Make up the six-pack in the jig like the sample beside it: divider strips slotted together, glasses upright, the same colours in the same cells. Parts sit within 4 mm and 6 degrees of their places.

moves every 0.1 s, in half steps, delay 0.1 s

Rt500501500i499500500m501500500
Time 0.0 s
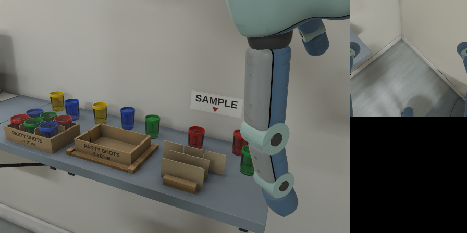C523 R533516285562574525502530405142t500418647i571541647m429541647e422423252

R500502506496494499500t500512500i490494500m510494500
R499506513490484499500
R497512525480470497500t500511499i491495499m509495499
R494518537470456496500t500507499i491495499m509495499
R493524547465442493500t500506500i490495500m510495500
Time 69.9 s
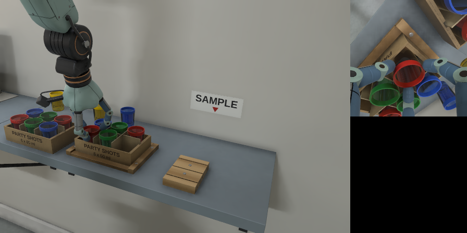C523 R450587413504596527512473595048t500468646i529516646m473515647e431459343

Rt500498500m497502500
hold
Rt500498500
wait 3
R501472501500498500500
R503446506500494497500t500497500i503502500m498502500
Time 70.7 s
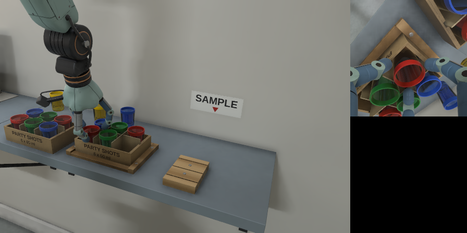C523 R450585413504596527511473596054t500465646i530517646m469517647e430458342

R508446520499474490500
R515464535496454484500t500498500m498501500
R521484544493444482500
R523494548494440480500
R523498548496438482500
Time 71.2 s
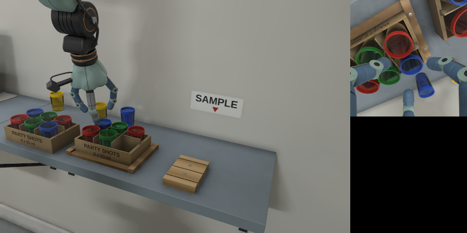C523 R454576422506596526468478592060t500462646i533519646m467519647e431458343

R523500545496440482500
R521502544494442480500
R521502547494440480500
R521502547496440482500
R523502545497440480500
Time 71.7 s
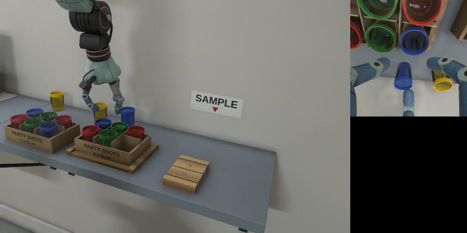C523 R460576435508597525421491560060t500462646i533519646m467519647e434465351

R523500545496440479500
R520500545494440480500
R520500545496440482500
R521500544496444482500
R518502538497452483500
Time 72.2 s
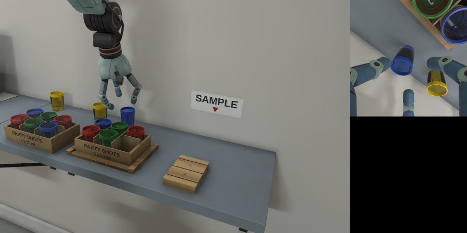C523 R466576447511596526401509509060t500462646i533519646m467519647e436472359

R513502530499462487500
R507500516499478493500
hold
hold
hold
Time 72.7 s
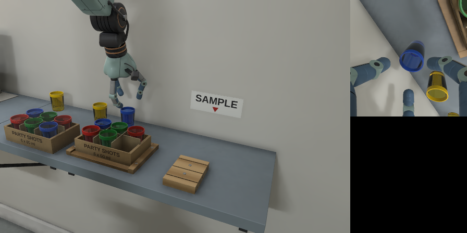C523 R468577451512596527402515490060t500462646i533519646m467519647e437474361

R501524507
R503550514t500505500i496498500m505497500
R501556513
R500542506i496498500
R499524499t500505500i496498500m505497500
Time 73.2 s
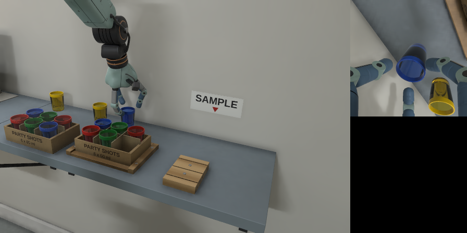C523 R468587453512596526402515491051t500467646i530517646m472516647e438480366

Ri496498500m505497500
R500502500t500504500i496498500m505497500
Rt500499500i496498500m501500500
Rt500502500i498499500m503498499
Rt500506498i493496498m509495497
R500496500t500511496i489493495m514492494
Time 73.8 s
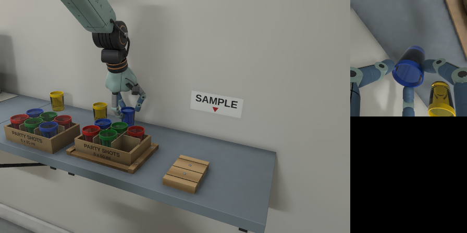C523 R468588453512596527402515491044t500470647i526515647m474514647e438480366

R501472499t500512496i487492495m516492494
R501442499m514492494
R500420494
R501412484500502500500i486493494m513491494
R506428455500506500500
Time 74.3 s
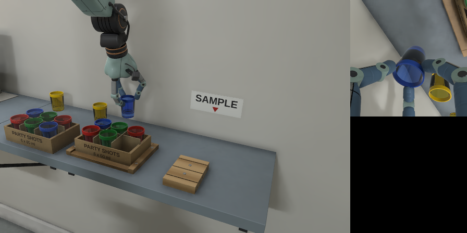C523 R468572452512596527402515491042t500471646i526515646m476514646e437473360

R509452424500510500500
R510476405500514500500
R512492398500514500500
R512500398499514501500
R512500395499514501500
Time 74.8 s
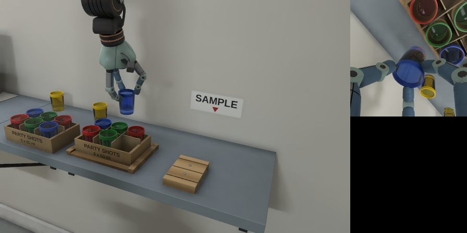C523 R471566427515595526401515503042t500471646i525515646m476514646e434459343

R513500397499514499500
R513504402499514499500
R509516421499512501500
R506522446499508501500
R504516473
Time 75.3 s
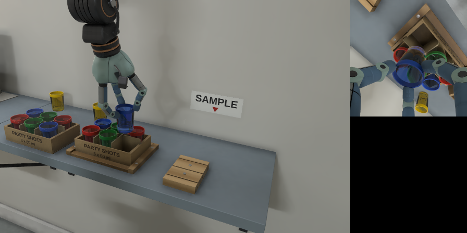C523 R474568405517595525402514513042t500471646i525515646m476514646e431453331

R501506490
hold
hold
R500526503497500500500
R500554503496500499500
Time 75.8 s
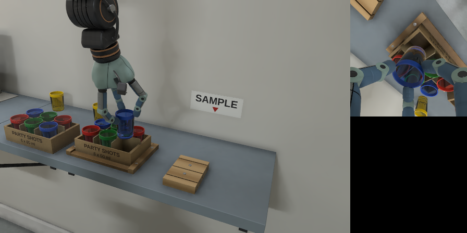C523 R474571403518596523402515514042t500471646i525515646m476514646e432453331

R500568503
R500564500
R499548499
R500530500
R500514500
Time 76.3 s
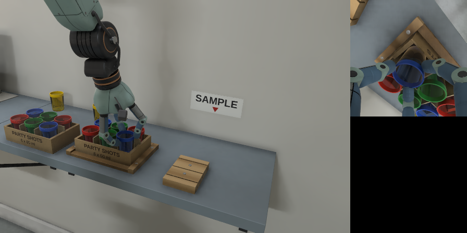C523 R474586403518596522402516514042t500471646i525515646m476514646e436458341

hold
hold
R500500500t500508497i490494496m510494496
Rt500503499i497498499m504498499
Rt500499500i501501500m499500500
Rt500497500i503502500m497501500
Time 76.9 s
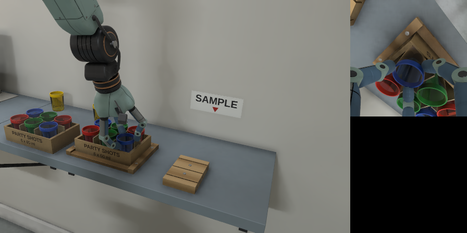C523 R474587403518596522402516514044t500470646i527515646m475514647e436458341

Rt500495500i504502500m496502500
hold
Rt500498500i502501500m497502500
Rm498502500
hold
Rt500499500m499501500
hold
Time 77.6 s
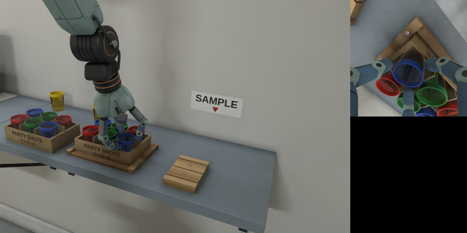C523 R474587403518596522402516514054t500465646i530517646m469517647e436458341

hold
R500470500
R500436497t500494500i506504500m495503500
R496416490501500501500t500485500i513508500m487508500
R493410484501500504500
R490408479503502506500
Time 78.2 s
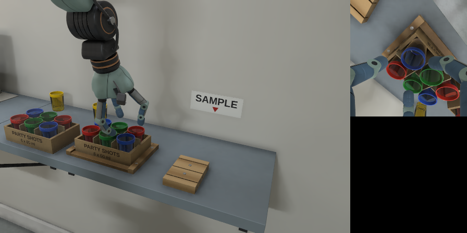C523 R474570401517596523402514514077t500452647i540523647m460523647e431452330

R487410476506502506500i504502500
R489422477504500504500
R492438480503500503500
R496466490
hold
